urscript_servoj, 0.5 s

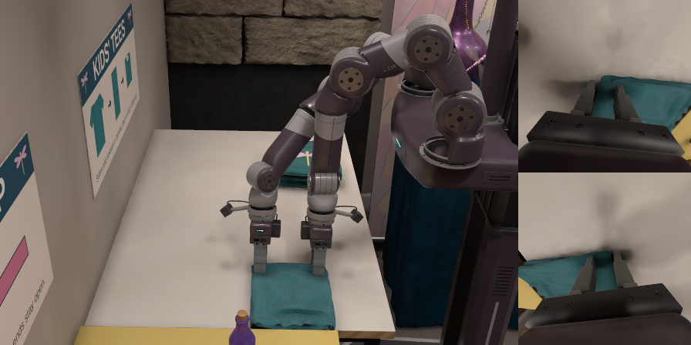R joints -39 83 23 26 16 41 -151, 467 196 18, 0 23 -97, -1 -97 -23, 33. L joints -8 31 75 72 106 -10 -96, 327 191 18, 0 17 -99, -4 98 17, 36. Torso joints 825. Base. Camera 405 1428 967, 5 -87 -49, -100 -6 2
servoj([-0.6872, 1.4489, 0.3992, 0.4499, 0.2715, 0.7153, -2.6430]) # right
rq_move(165) # right
servoj([-0.1333, 0.5390, 1.3066, 1.2648, 1.8521, -0.1758, -1.6812]) # left
rq_move(158) # left
set_torso([0.825])
set_base([0.000, 0.000, 0.0000])

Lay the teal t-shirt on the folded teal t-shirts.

servoj([-0.6955, 1.4726, 0.3759, 0.4366, 0.2660, 0.7267, -2.6277]) # right
rq_move(192) # right
servoj([-0.1174, 0.5398, 1.3088, 1.2624, 1.8412, -0.1762, -1.6858]) # left
rq_move(190) # left
set_base([0.000, 0.000, -0.0004])
